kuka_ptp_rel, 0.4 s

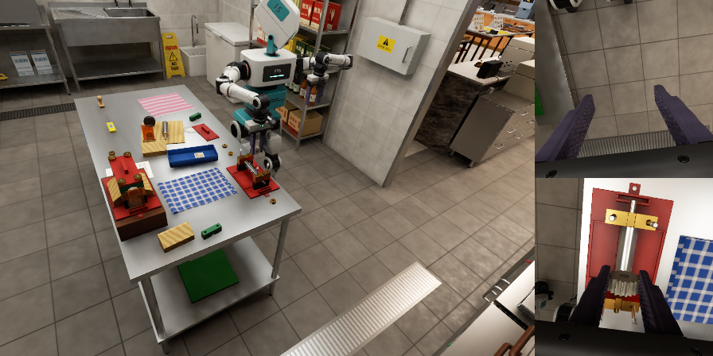R joints 98 41 -89 50 -89 98 10, 592 -398 193, 0 0 -100, 0 -100 0, 37. L joints 107 36 -81 112 111 -102 80, 373 125 265, 0 0 -100, -1 100 0, 80. Torso joints 399. Base. Camera 1583 -1070 1005, -61 47 -63, 54 84 10

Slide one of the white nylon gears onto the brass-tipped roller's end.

R: PTP_REL {A1 0.07, A2 0.18, A3 0.02, A4 0.28, A5 0.00, A6 0.05, A7 0.10}
R: GRIP(27.0)
L: PTP_REL {A1 0.04, A2 0.05, A3 0.04, A4 0.12, A5 0.04, A6 0.00, A7 0.08}
SET_base({forward 89.4, left 0.0, turn_left 0.12})
